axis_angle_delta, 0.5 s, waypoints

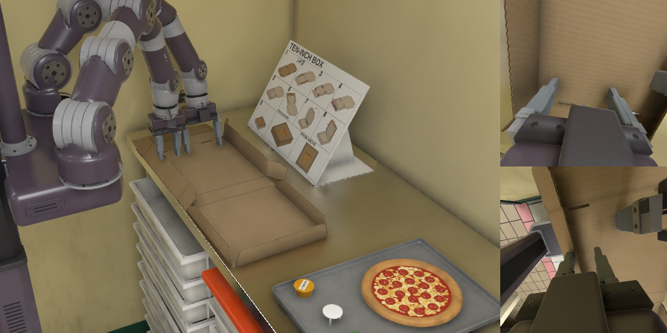R 347 156 935, 0 5 -100, 100 0 0, 40. L 473 205 907, 0 -20 -98, -100 -2 0, 93. Base. Camera -162 -1365 1788, 39 78 -49, 89 -45 0

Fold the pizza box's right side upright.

right position: 0.8 0.0 -0.7; gripper: 4.0
left position: -0.4 -0.1 -0.8; rotation: -0.40 0.77 -0.50 0.9; gripper: 9.4
base: 0.0 0.0 0.0
